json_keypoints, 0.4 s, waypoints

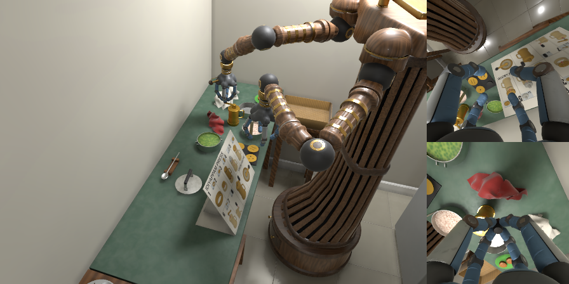R 645 -354 175, 0 0 -100, -20 -98 0, 17, tips 0 -18 179, 19 0 179, 0 18 179, -18 -1 179. L 482 183 310, 0 0 -100, 0 100 0, 80, tips 0 50 179, 50 0 179, 0 -49 179, -49 0 179. Base. Camera 686 1341 1246, 1 -76 -65, -100 -3 1
{"right": {"points": [645.8, -354.3, 295.5, 649.1, -336.4, 175.4, 641.7, -372.3, 175.5], "thumb": [0.0, -18.2, 178.8], "index": [18.5, -0.3, 178.7], "middle": [-0.3, 18.1, 179.1], "ring": [-18.0, -0.6, 178.5]}, "left": {"points": [482.3, 183.1, 430.2, 481.8, 233.0, 310.3, 482.0, 133.4, 310.1], "thumb": [0.0, 49.7, 178.8], "index": [49.7, -0.1, 179.1], "middle": [-0.3, -49.5, 179.1], "ring": [-49.4, -0.1, 179.3]}, "base": [0.0, 0.0, 0.000]}

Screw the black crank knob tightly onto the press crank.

{"right": {"points": [645.8, -354.2, 294.0, 654.7, -348.3, 174.0, 636.9, -360.6, 174.0], "thumb": [0.0, -6.8, 172.6], "index": [0.8, 0.7, 168.8], "middle": [-0.1, -1.0, 168.9], "ring": [-1.2, -0.2, 169.2]}, "left": {"points": [482.2, 183.0, 430.3, 481.7, 232.9, 310.4, 481.9, 133.4, 310.3], "thumb": [0.0, 49.4, 178.8], "index": [50.2, -0.1, 179.2], "middle": [-0.8, -49.6, 178.5], "ring": [-49.3, -0.1, 179.3]}, "base": [0.0, -0.1, -0.001]}
